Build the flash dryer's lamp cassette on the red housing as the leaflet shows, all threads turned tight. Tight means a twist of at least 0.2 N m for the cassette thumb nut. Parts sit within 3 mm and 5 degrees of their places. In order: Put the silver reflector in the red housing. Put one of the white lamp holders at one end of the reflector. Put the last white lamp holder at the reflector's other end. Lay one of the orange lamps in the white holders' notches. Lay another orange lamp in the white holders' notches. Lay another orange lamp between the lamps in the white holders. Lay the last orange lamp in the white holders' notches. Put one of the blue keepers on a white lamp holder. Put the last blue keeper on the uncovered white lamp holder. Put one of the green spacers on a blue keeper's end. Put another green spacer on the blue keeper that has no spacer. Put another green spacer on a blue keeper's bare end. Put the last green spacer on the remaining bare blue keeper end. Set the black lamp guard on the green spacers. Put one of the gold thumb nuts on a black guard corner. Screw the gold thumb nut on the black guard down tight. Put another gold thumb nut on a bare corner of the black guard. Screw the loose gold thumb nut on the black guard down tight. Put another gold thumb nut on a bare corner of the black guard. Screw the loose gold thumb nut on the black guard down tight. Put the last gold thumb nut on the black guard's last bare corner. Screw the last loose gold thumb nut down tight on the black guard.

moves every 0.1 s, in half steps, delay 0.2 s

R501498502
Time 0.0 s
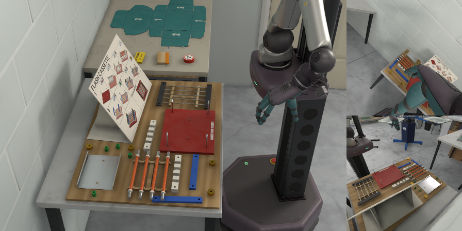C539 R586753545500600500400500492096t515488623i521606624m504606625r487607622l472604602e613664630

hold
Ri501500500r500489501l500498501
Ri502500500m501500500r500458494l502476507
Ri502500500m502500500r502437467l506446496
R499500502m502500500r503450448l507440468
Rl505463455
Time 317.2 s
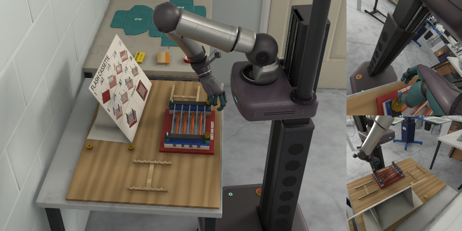C539 R546814643500600500563500423030t515527624i524572625m507572625r490541566l478539559e497696613

R482502497t499490500
R484500500
R485500504t501490500
R486500510t502491501
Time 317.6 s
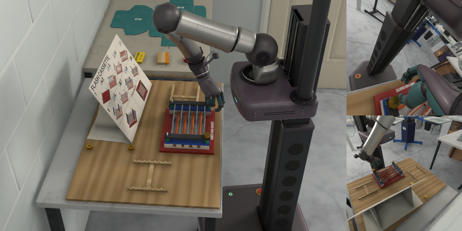C539 R543814642500600500563500423033t511524624i524572625m507572625r490541566l478539559e497695612

R488500510t503496501
R491500511t504498501
R493500512t505500501
R496500514t505502500
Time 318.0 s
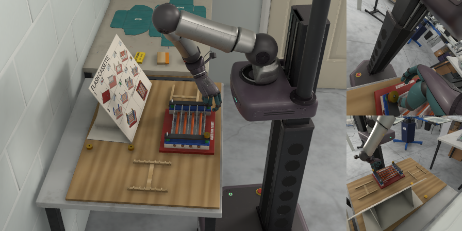C539 R540814643500600500564500423042t511516624i524572625m507572625r490541566l478539559e497695611

R496500516t504504500
R498500515t504504500
R502498514t503504500
R506498515t504504500
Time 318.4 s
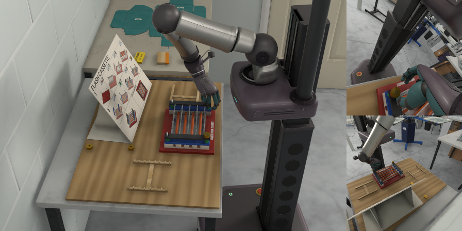C539 R539814645500600500564500423040t514518625i524572625m507572625r490541566l478539559e497696612

R510500514t504504500
R513500515
R516500512t506504500
R517500508t505505499
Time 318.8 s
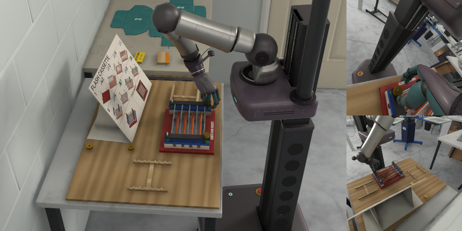C539 R539814648500600500564500423038t513519625i524572625m507572625r490541566l478539559e497696613

R518500503t504506499
R519498503t504507499
R521498500t505509499
R520500497t502510499
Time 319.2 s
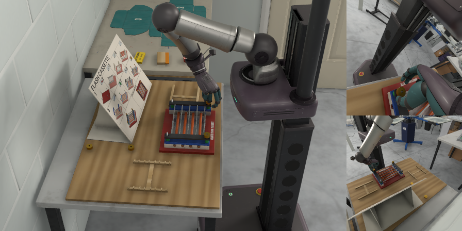C539 R541814650499600500564501423040t515517625i524572625m507572625r490541566l478539559e497697615

R517500493
R516500489t499510498
R515500487t497509498
R513498486t496506499
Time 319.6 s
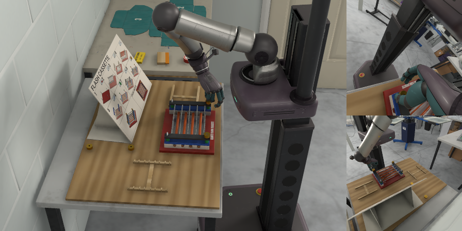C539 R544814650500600500563500423035t520522625i524572625m507572625r490541566l478539559e497697617

R510498485t494504499
R507500481t493503499
R505500482t493500500
R504500484t493497500
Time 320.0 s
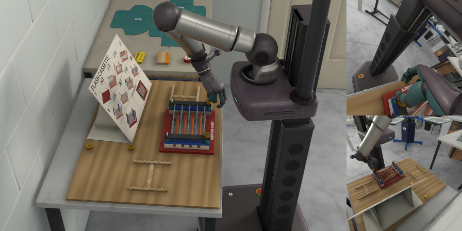C539 R546814648500600500563500423029t519528623i524572625m507572625r490541566l478539559e497697617

Rt492496500
Rt492496500
Rt492496500
Rt491495501
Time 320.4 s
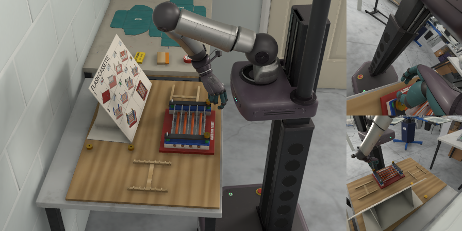C539 R547814646500600500563500422031t518526623i524572625m507572625r490541566l478539559e497696616

Rt491495501
Rt490494500
R504502499t490494500
R511502501t489494500
R510502512t490493500
R500502523
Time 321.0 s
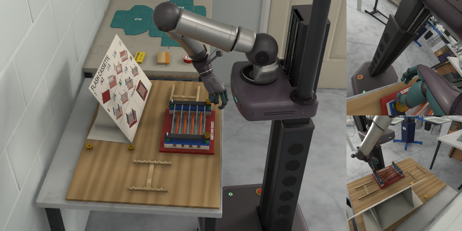C539 R548814646500600500563500422033t516524624i524572625m507572625r490541566l478539559e497696616

R488502530
R476502532t497493500
R466502526t497492500
R459502516t498491500
